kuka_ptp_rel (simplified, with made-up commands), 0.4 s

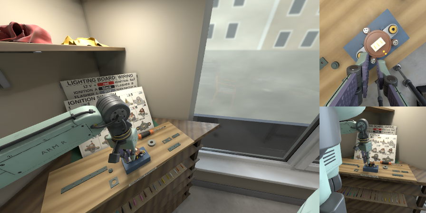R joints -61 106 59 133 -116 -93 -44, 548 -79 103, 14 -9 -99, -57 -82 -1, 13. Torso joints 586. Base. Camera 236 -44 484, 77 -43 -47, -48 -87 0

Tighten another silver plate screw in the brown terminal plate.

PTP_REL {A1 2.90, A2 -1.65, A3 -0.86, A4 0.12, A5 1.75, A6 -3.79, A7 -13.54}
GRIP(8.2)
